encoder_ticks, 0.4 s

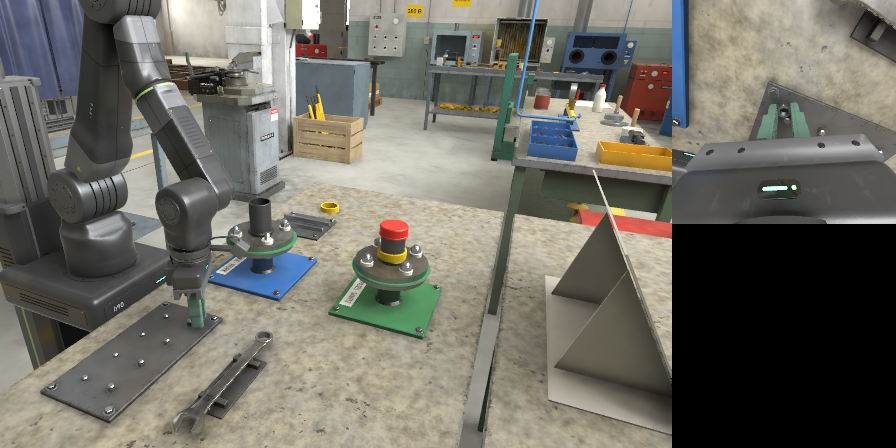R joints 6 33 111 0 35 -34, 416 -102 22, 0 0 -100, 46 -89 0, 18. Torso joints 462. Base. Camera 910 -653 523, -35 85 -40, 92 39 3
2115,2428,3312,2048,2450,1666,18,462,0,0,2048

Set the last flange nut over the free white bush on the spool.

2073,2328,3283,2049,2579,1481,0,462,0,0,2048
